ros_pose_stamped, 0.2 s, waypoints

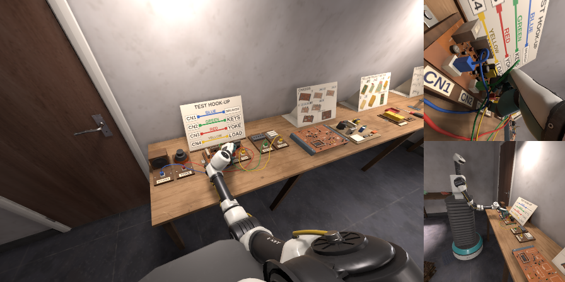R 568 -346 51, 5 -65 -75, 97 -16 20, 13, tips 15 27 124, 16 67 125, 6 43 74, -10 40 66, -22 40 59. Base. Head -20 42. Camera 78 -32 694, 69 -25 -68, -34 -94 0
pose: {position: {x: 0.5681, y: -0.3457, z: 0.0514}, orientation: {x: 0.736, y: 0.580, z: -0.195, w: 0.290}}
gripper: {position: 0.0128}
thumb: {thumb_x: 0.0151, thumb_y: 0.0273, thumb_z: 0.1241}
index: {index_x: 0.0156, index_y: 0.0668, index_z: 0.1253}
middle: {middle_x: 0.0061, middle_y: 0.0435, middle_z: 0.0744}
ring: {ring_x: -0.0097, ring_y: 0.0401, ring_z: 0.0660}
little: {little_x: -0.0216, little_y: 0.0395, little_z: 0.0588}
base: {forward: 0.0000, left: 0.0000, turn_left: 0.000}
head: {pan: -0.348, tilt: 0.734}

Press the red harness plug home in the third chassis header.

pose: {position: {x: 0.5689, y: -0.3375, z: 0.0794}, orientation: {x: 0.733, y: 0.581, z: -0.197, w: 0.294}}
gripper: {position: 0.0133}
thumb: {thumb_x: 0.0152, thumb_y: 0.0273, thumb_z: 0.1243}
index: {index_x: 0.0153, index_y: 0.0673, index_z: 0.1247}
middle: {middle_x: 0.0061, middle_y: 0.0434, middle_z: 0.0746}
ring: {ring_x: -0.0098, ring_y: 0.0402, ring_z: 0.0653}
little: {little_x: -0.0215, little_y: 0.0396, little_z: 0.0594}
base: {forward: 0.0001, left: 0.0000, turn_left: 0.000}
